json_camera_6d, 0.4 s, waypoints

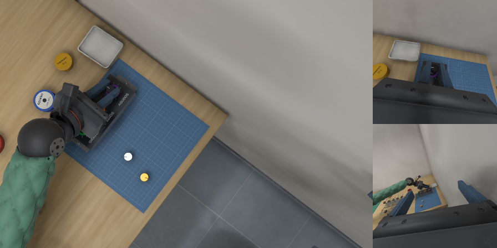R 238 150 625, -66 -71 24, 74 -67 7, 110. L -173 -79 960, 50 -53 68, 77 64 -7, 19. Camera 1821, -1 -9 -100
{"right": {"position": [0.238, 0.150, 0.625], "rotation": [-0.112, -0.220, -0.969, 0.741, -0.668, 0.066], "gripper": 0.110}, "left": {"position": [-0.173, -0.079, 0.960], "rotation": [0.398, -0.553, -0.732, 0.766, 0.639, -0.066], "gripper": 0.019}}

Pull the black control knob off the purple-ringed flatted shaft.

{"right": {"position": [0.239, 0.151, 0.625], "rotation": [-0.112, -0.219, -0.969, 0.741, -0.668, 0.065], "gripper": 0.110}, "left": {"position": [-0.173, -0.080, 0.939], "rotation": [0.397, -0.550, -0.734, 0.766, 0.640, -0.065], "gripper": 0.000}}
